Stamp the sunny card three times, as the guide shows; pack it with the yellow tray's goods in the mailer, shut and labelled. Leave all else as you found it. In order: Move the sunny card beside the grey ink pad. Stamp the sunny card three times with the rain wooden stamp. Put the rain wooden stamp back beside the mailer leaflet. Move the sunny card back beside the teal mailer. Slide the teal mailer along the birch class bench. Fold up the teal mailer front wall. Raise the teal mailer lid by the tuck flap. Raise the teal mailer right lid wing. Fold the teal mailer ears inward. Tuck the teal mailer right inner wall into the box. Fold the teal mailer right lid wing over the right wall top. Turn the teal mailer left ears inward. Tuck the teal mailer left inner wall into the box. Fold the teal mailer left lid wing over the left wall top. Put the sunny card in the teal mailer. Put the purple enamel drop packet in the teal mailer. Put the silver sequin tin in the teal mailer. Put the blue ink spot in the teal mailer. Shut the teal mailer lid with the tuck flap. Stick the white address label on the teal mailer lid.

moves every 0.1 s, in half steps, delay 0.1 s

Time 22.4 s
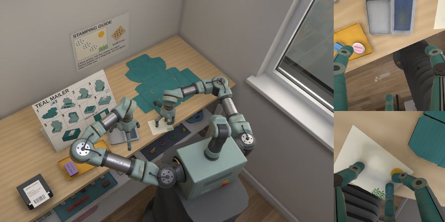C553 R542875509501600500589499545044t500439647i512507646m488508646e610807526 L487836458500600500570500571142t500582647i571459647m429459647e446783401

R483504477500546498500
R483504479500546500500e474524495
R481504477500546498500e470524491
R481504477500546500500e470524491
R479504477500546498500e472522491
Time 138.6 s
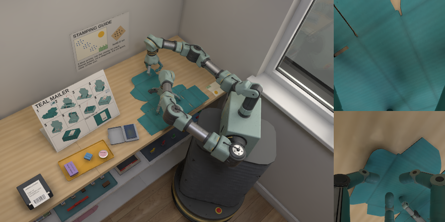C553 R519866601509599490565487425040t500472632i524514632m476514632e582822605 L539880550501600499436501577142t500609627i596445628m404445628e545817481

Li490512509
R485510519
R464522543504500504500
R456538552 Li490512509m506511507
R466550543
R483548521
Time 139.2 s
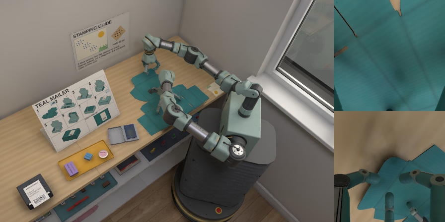C553 R513871608507599491565489425040t500472632i524514632m476514632e577823600 L538880550501600500436501577142t500609627i596445628m404445628e545817481

R498536506
R508518492
R513510486
R515504481
R515500481 Li490512510m506511508
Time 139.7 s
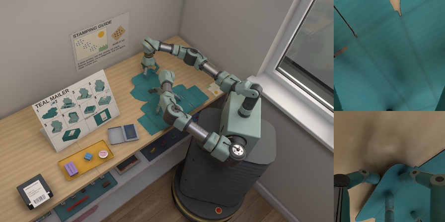C553 R514876606507599492565489425040t500472633i524514632m476514632e578826602 L538880550500600499436501577142t500609627i596445628m404445628e545817481

R513496486
R508494492
R508486492498500498500 Lt500497503m507511508
R510476490496500496500
R513468484494500494500
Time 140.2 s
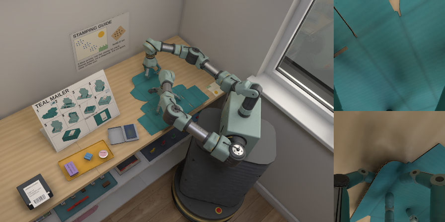C553 R517874603507599492565489425041t500470633i524514632m476514632e581827605 L538880550500600500436500577142t500609627i596444628m404444628e545817481

R517468479492500492500t500503499
R519472475492500492500 Lm507512508
R523478471492500492500
R525484469492500494500t500506497
R527492469 Li489513510m507512508
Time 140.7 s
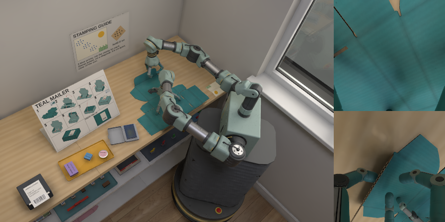C553 R521868598512598486564482426043t500468634i524514632m476514632e582823606 L538880550500600500436500577142t500609627i596444628m404444628e545817481

R527500469t500507496
R527508469498500498500t500507496
R525514469t500508496 Lm508512508
R523522471 Li489514510
R511516484 Lm508512508
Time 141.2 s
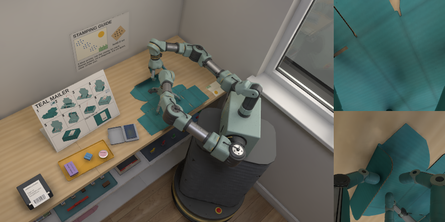C553 R528869591513598484564480426039t500474631i524514632m476514632e587826610 L538880550501600500436501577142t500609627i596445628m405445628e545817481

R496500506 Lm507512508
R479488525500500500500
R469486537504500504500t500501500
R469494537508500508500t500499501
R473502531512500510500t500498502
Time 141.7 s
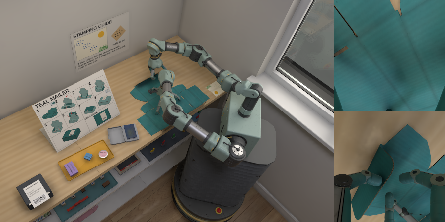C553 R524868595512598486564482425037t500476630i524514632m476514632e586824609 L539880550501600499436501577142t500609627i596445628m405445628e545817481

R477508527510500508500t500497502
R477512527508500506500t500498502 Li488513511
R481512523504500504500t500498501
Rt500498501 Lt500496504
R494504506
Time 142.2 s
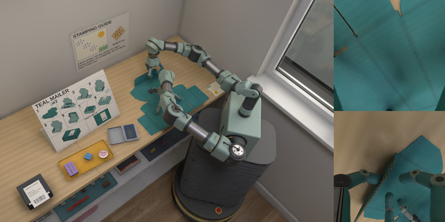C553 R520869599507599492565489425040t500473633i524514632m476514632e584824608 L539880550501600500436501577142t500609627i596445628m405445628e545817481

Li488512511
hold
Rt500502499i499500500
R498504512494502494500t500506499i496498500m504498500 L492540504
R497508528483502485500 L494536504
R497508532481502485500t500499500i496497500m504498500 L494530502
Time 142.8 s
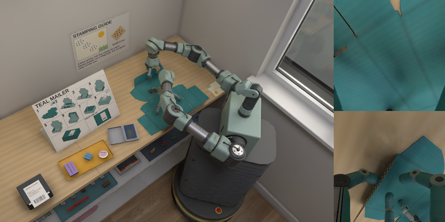C553 R520869600507599491565488425039t500473633i523514632m476514632e584824607 L539880550501600500436501577142t500609627i596445628m405445629e545817481

R497504524488500490500t500497500i496497500m504497500 L496524502m506512508
Ri496498500m504497500 L496518500
Rt500499500i496498500 L498514500t500495503i488512511
R502498500500500500500i496498500m504498500 L500508498m507510508
R502498498i496498500m504498500 L502504498
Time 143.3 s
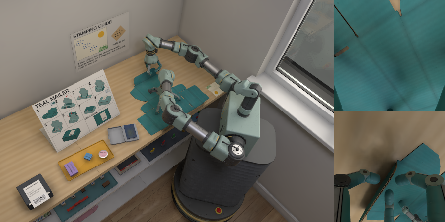C553 R520870604514597483563477426029t500473632i517510632m482510632e580822604 L538880550500600499436501577142t500609627i595446629m404447629e545817481

Ri496498500m504498500 L502490498i489510510m508508508
Ri496497500m504498500 L502474498502500500500i490509509m507507507
Ri496497500m504498500 L501462486502494502500i491506507
Ri496497500m504498500 L499456466504488506500t500502499i495502503m502503502
Ri496498500m504497500 L498460442504476512500t500504497i505494495m496493495
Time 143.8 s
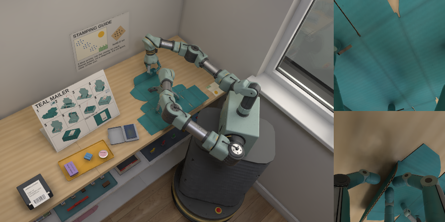C553 R519871604515597483563477426021t500473632i512507633m488507632e581822604 L538877550501600499436501577142t500605630i586455637m410455636e545814480

Ri496498500m504497500 L495472422505468516500i509491491m495490493
Rt500494501i495498500m504497500 L493482412505464518500i510492491m495491493
Ri496498500m504498500 L493486406507462520500i506495494m497495496
Rt500495501i496498500m504498500 L493488406507462520500
Rt500504498i493496494m507497494 L493486406509460520500
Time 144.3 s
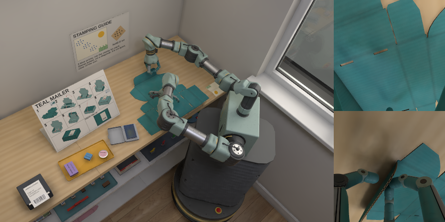C553 R520870604515597483563477426016t500469633i507504633m493504633e581822604 L537871534489599502421490560142t500608627i593447630m406446630e538808463

Rt500503499i497499499m504499499 L493488408509462518500e479496419
Rt500503499i497499499 L493488408511462518500
L495488408511462518500
L493488406513462518500
L493490408513462518500
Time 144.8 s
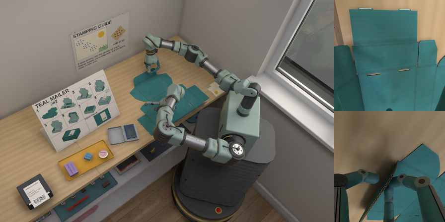C553 R520871604515597483563477426013t500471632i507502634m494502634e581822604 L534869515474596504410474534142t500608627i593446630m405445629e534806444

L493496410515464515500
Ri492497493m507497494 L495508430510472512500
Rt500509497i483491484m516491485 L498520458506484508500
Rt500500501i498500498m502500499 L501528484
Rt500499501i499502501m501502501 L502530496
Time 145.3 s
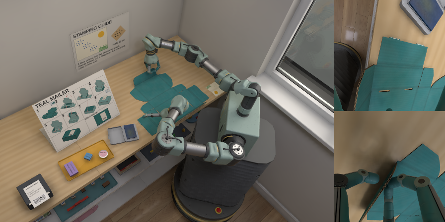C553 R520870604515597483563477426008t500475631i505498631m495498631e581822604 L533870498462592505408462508142t500608627i593446630m405445629e533807429

Rm500504501 L500526500
L500520498496500502500
Rm501501499 L500514496
Rt500498501 L502512496494500504500
Rt500503499i489495490m510495491 L500514494494500504500
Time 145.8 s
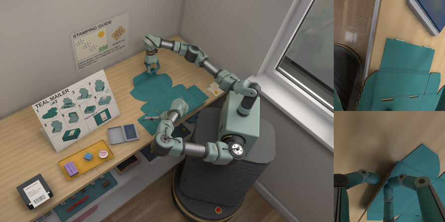C553 R520871604515597483563477426012t500472633i506502634m493502633e581822604 L532874498461592504408461509142t500608627i593446630m404445628e532809430

Rt500512494i481490480m518490481 L500518494492500506500
Rt500518490i477487473m523488474 L500522494490500506500
Rt500513493i479491477m522491478 L500526496488500506500m503499502
Rt500514491i475491477m526491477 L500526496486500506500m505499503
Rt500513492i474491477
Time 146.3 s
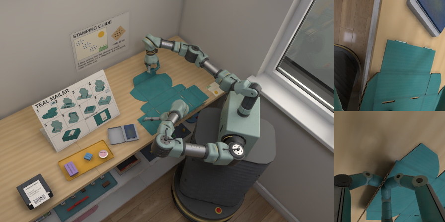C553 R520870604515597483563477426007t500479630i505496629m494496629e581822604 L532875497460592505409460509142t500608627i593446630m400446626e532810429

Rt500514492m527491477 Lm508499505
Rt500515491 Lm509499506
Rt500516490i474491475m527491475 Lm510499506
Rt500516489i473491474 L500520498482498509500m510499506
R502502502m528491474 Lm511498507
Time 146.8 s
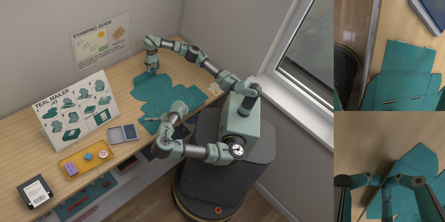C553 R520870604514597482563477426006t500480631i505496631m495496631e581822604 L532876497461592506409460509142t500608627i593446630m400446626e532811428

R502496500502500502500 Lm512498507
R504486500506500504500 Lm513498507
R506474498508500506500 Lm514498507
R506458496512500510500t500516489 Lm514498507
R510446492514500513500i473490472 L502522496m514498507
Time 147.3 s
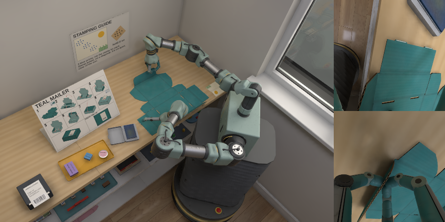C553 R520868603513598484564480426005t500481631i505497632m495497632e582821605 L532876497461592507409461509142t500608627i593446630m401445626e532811428

R512436490519500515500 Lm514498507
R517426483521500517500t500515488m528489472 Lm515498507
R521418477525502519500e539456521
R527412471525502521500 Lm515498507
R533408463527502523500
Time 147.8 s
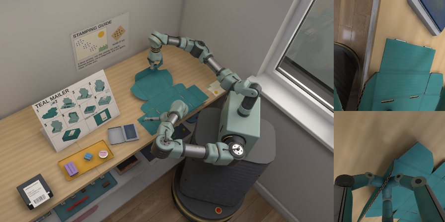C553 R523855600503600497565496424003t500482631i504497633m495497633e589815610 L532875498461592507408461508142t500608627i593446630m403445627e532812428

R540406453529500525500e542440512 Lm515498507
R550402442533500527500e540432507
R560404430535500529500e542422500
R563412426533500529500e536420491 Lm515499507
R560430430529500525500e530428487
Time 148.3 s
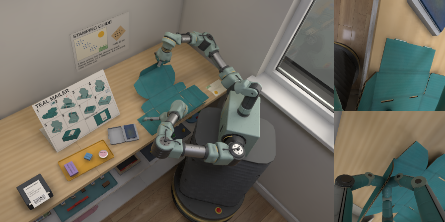C553 R531836590484597519563524426003t500482631i504497633m495497633e598802613 L532875498461592507408461508142t500608627i593446630m404444628e532811428

R552446438525500519500e517440483
R546458444521502517500e513444480
R544462446521502517500 Lm515499508
R546464444521500517500 Lm515500508
R548470442521500517500e505444468
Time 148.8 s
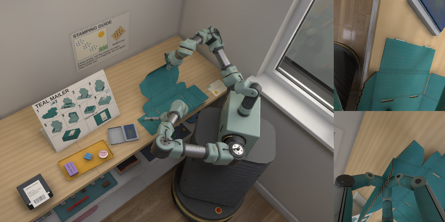C553 R542825577470588536557547433003t500482631i504497633m495497633e603789610 L532875498461592507408461508142t500608627i593446630m404444628e532812428

R550474440519500517500e503444464 Lm516500508
R550478440519500517500e502438456
R550482440519500515500e496440452
R550488440521500515500e490440444
R550492440521500515500e488440434 Lm516501508
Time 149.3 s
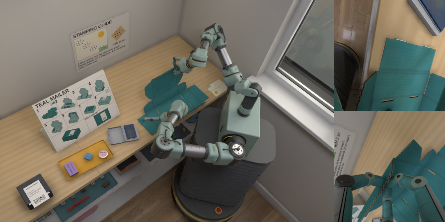C553 R553820566459578547551562441003t500482631i505497633m495497633e604777602 L532875498461592507408461508142t500608627i593446630m404444628e532812428

R544496444519500515500e488446434
R529494463e492464454
R510496488502500504500e497490486
R481494523492500494500e511518528
R460496547486500487500e520536553
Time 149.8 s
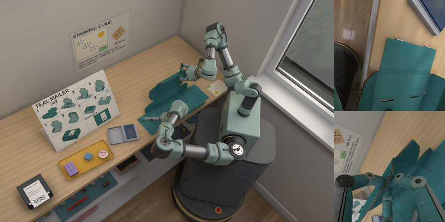C553 R560820557453569555545572447003t500482631i505497633m495497633e602768593 L532875498461592507408461508142t500608627i593446630m404445628e532812428

R448496562481500483500e526546563 Lm516501508
R446500566479500483500e522548557
R446506566479500483500e516550549 Lm516501508
R444512568479500483500e510548544
R444518568479500483500e503548536
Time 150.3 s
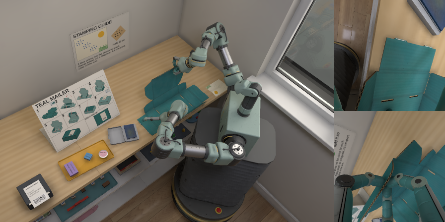C553 R549821570463582543554557437003t500482631i505497633m495497633e606779605 L532875498461592507408461508142t500608627i593446630m404445628e532812428

R442524570477500481500e497546530
R437538576473500479500e487552526
R435546578471500477500e481552521
R448544564477500483500e480542513
R467530541488500488500t500515488e486526506
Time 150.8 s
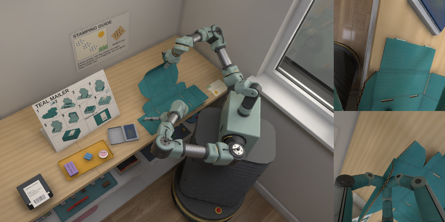C553 R537828583477593527561536429003t500482631i505498633m495498633e605787610 L532875498461592507408461508142t500608627i593446630m404445628e532811428

R487512518496500496500e492512502
Re496504500 Lm516501509
hold
R502496502502502502500
hold
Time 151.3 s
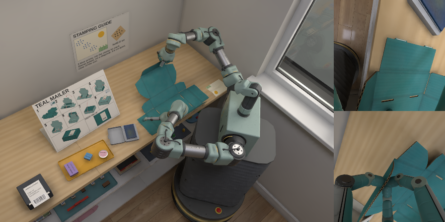C553 R533833588482596521563528427003t500482631i504498633m495498633e603791611 L532875498461592507408461508142t500608627i593446630m404445628e532812428

Lm517500509
R500494498500500500500
Lm518501509
hold
hold
